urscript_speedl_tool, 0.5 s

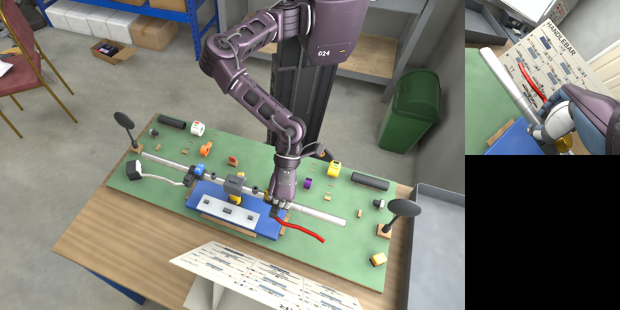R 100 721 368, -6 100 -4, -17 -5 -98, 12, tips 18 18 104, 14 48 103, 5 38 53, -8 34 48, -18 34 44. Base. Camera 1725, -4 80 59, 100 5 0

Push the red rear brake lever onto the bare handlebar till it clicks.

speedl(in_tool([-0.036, -0.009, 0.003, 0.01, 0.00, 0.18]), a=5)
rq_move(255)
set_thumb([-0.003, 0.002, -0.001])
set_index([0.000, 0.000, 0.000])
set_middle([0.000, 0.000, 0.000])
set_ring([0.000, 0.002, -0.002])
set_little([0.000, 0.000, 0.000])
set_base([0.000, 0.000, 0.004])
